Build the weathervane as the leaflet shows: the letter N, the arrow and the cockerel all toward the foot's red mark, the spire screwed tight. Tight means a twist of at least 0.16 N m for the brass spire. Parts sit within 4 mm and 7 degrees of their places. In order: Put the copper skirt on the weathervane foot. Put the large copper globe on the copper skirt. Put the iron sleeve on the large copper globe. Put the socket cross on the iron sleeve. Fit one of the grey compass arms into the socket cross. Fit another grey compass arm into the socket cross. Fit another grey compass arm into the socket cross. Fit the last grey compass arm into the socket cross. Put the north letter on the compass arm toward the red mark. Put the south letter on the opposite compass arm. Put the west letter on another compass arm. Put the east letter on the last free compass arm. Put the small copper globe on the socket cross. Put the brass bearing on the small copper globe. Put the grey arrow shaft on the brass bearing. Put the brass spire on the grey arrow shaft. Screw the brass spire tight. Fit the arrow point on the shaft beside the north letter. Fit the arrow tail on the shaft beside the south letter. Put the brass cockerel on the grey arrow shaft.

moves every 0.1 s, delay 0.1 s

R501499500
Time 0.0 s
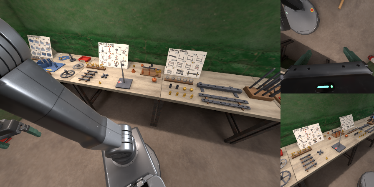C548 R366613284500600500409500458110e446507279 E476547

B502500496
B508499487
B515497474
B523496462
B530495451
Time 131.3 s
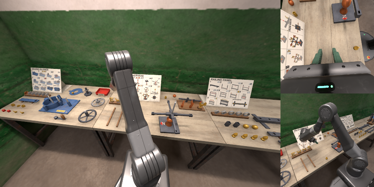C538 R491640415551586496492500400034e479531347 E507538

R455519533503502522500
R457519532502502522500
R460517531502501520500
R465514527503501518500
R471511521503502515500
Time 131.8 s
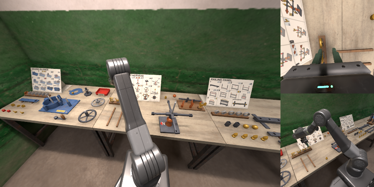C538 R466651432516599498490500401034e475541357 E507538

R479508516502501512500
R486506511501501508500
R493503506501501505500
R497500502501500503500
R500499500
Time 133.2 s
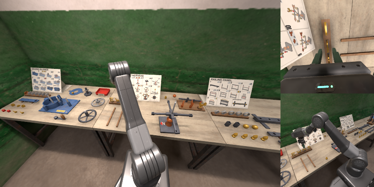C538 R457654439500600500488500401034e474546362 E507538

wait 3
R500501498
R500505498
R501510499
R501515499
R501519499
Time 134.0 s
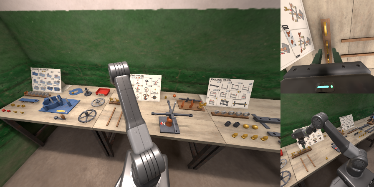C538 R457657439500600500488500401034e474548363 E507538

R500520499500500500500
R501521499
R501519499
R501513498
R500506499
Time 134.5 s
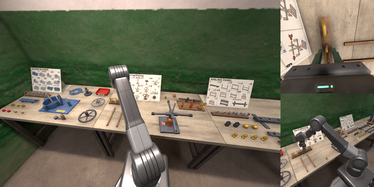C538 R457669439500600500488500401034e472553367 E507538

R500502499
R501500499
hold
R501499499500500500466
hold
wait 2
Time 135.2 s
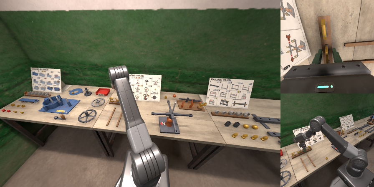C538 R457671439500600500488500401034e472554367 E507538

hold
hold
hold
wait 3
R501496499
R501493499
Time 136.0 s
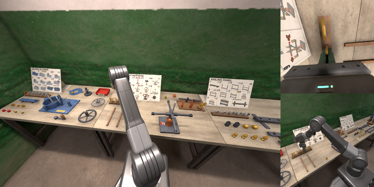C538 R457671439500600500488500401005e472554367 E507538

R501487499
R501482499
R501478499
R503477496
R511476489
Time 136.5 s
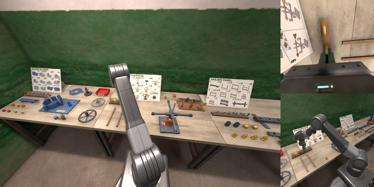C538 R458662439500600500488500401005e473550365 E507538

R520477480
R529478470500499500500
R535480463
R539480461500499500500
R539480460499499500500
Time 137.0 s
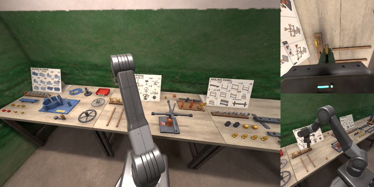C538 R472651425500600500489500401005e481536354 E507538

R539480460499499500500
R539480460500499499500
R539479460500499499500
R539479460499498500500
R539480460
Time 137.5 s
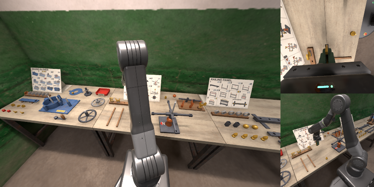C538 R491641405500600501491501400005e494520337 E507538

R538481461
R537483463500499499500
R535486465
R530492470
R524496475499499500500
